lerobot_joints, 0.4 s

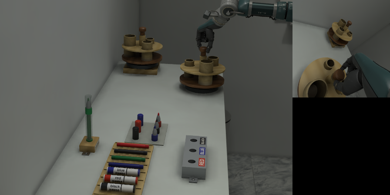R joints 77 86 -75 83 -118 64 -133, 507 -615 177, 1 -1 -100, 71 -71 1, 18, tips 17 25 124, 14 72 126, 6 45 70, -10 42 62, -21 40 56. Torso joints 717. Base. Camera 496 1391 723, 12 -92 -36, -99 -13 2
{"j1.pos": 77.5, "j2.pos": 86.4, "j3.pos": -75.5, "j4.pos": 82.7, "j5.pos": -117.9, "j6.pos": 64.2, "j7.pos": -132.8, "grip.pos": 19, "thumb_x.pos": 17.2, "thumb_y.pos": 25.2, "thumb_z.pos": 124.2, "index_x.pos": 14.0, "index_y.pos": 72.1, "index_z.pos": 125.7, "middle_x.pos": 6.5, "middle_y.pos": 44.5, "middle_z.pos": 69.7, "ring_x.pos": -9.7, "ring_y.pos": 41.9, "ring_z.pos": 62.0, "little_x.pos": -21.1, "little_y.pos": 40.0, "little_z.pos": 56.0, "t1.pos": 717.0, "forward.pos": 0.0, "left.pos": 0.0, "turn_left.pos": 0.0}

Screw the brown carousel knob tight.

{"j1.pos": 77.5, "j2.pos": 86.3, "j3.pos": -75.4, "j4.pos": 82.6, "j5.pos": -117.8, "j6.pos": 64.3, "j7.pos": -132.9, "grip.pos": 12, "thumb_x.pos": -4.3, "thumb_y.pos": 31.4, "thumb_z.pos": 124.4, "index_x.pos": 33.4, "index_y.pos": 67.0, "index_z.pos": 125.7, "middle_x.pos": 6.4, "middle_y.pos": 44.5, "middle_z.pos": 68.9, "ring_x.pos": -9.8, "ring_y.pos": 41.8, "ring_z.pos": 62.2, "little_x.pos": -20.7, "little_y.pos": 40.0, "little_z.pos": 56.0, "t1.pos": 717.0, "forward.pos": 0.0, "left.pos": 0.1, "turn_left.pos": 0.0}
